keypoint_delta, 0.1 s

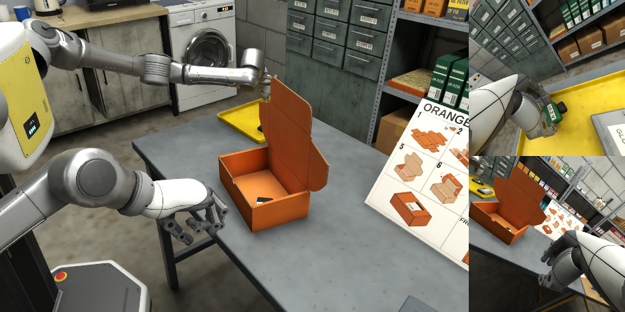R -74 465 471, 18 98 9, 89 -20 42, 26, tips 15 30 134, 25 71 136, 7 72 135, -11 44 72. L 123 641 1330, 0 100 1, -54 1 -84, 41, tips 14 -21 134, 25 -78 135, 6 -78 135, -11 -43 71. Base. Camera 667, -1 55 84, 100 3 0

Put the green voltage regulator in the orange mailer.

R500500500504499502496501498t500500500m500500499r500500500 L500500500509500514491500485t503469491i499515497m500512496r500500497 B500500500
